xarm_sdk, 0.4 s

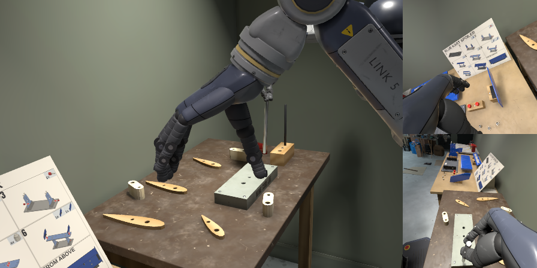R 323 -234 258, -37 28 -88, 62 78 -1, 1, tips 14 30 125, 17 50 125, 7 43 68, -9 40 61, -20 38 55. L 340 485 323, 0 0 -100, -100 0 0, 96, tips 15 12 123, 21 -106 124, 4 -106 125, -13 -107 122, -28 -104 102. Base. Camera 242 918 509, 24 -92 -30, -97 -23 -6
right.set_servo_cartesian([323.4, -234.0, 258.3, -179.5, -27.9, 141.5])
right.set_gripper_position(13)
right.move_thumb(14.5, 30.2, 124.8)
right.move_index(16.8, 49.9, 125.1)
right.move_middle(6.5, 43.3, 67.6)
right.move_ring(-9.4, 39.7, 60.8)
right.move_little(-20.0, 38.1, 54.6)
left.set_servo_cartesian([339.8, 485.4, 323.3, 179.9, -0.1, -90.0])
left.set_gripper_position(850)
left.move_thumb(15.0, 12.0, 123.1)
left.move_index(21.1, -105.7, 124.2)
left.move_middle(4.0, -106.2, 125.3)
left.move_ring(-12.5, -106.9, 121.5)
left.move_little(-28.1, -104.4, 102.2)
base.move(0.0, 0.0, 0.0)

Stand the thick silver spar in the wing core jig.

right.set_servo_cartesian([364.8, -125.9, 248.1, -180.0, -27.9, 128.3])
right.set_gripper_position(0)
right.move_thumb(15.9, 39.5, 122.6)
right.move_index(16.8, 47.1, 123.1)
right.move_middle(6.5, 43.3, 68.3)
right.move_ring(-9.6, 40.1, 61.5)
right.move_little(-19.6, 38.7, 55.0)
left.set_servo_cartesian([339.7, 485.3, 323.4, 179.9, -0.1, -90.0])
base.move(-0.1, 0.0, 0.0)
